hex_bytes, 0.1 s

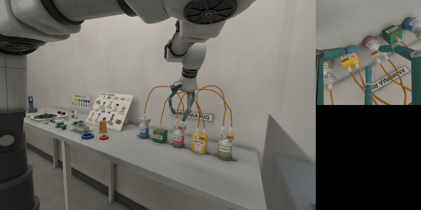R 117 138 684, -2 88 48, -17 -48 86, 53, tips 0 -33 199, 28 17 199, -28 17 199. Base. Camera 358, 0 14 99, 100 -3 0

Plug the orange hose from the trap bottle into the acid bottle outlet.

8097FF7F7800800800B1B800800800800800800800800800800800800
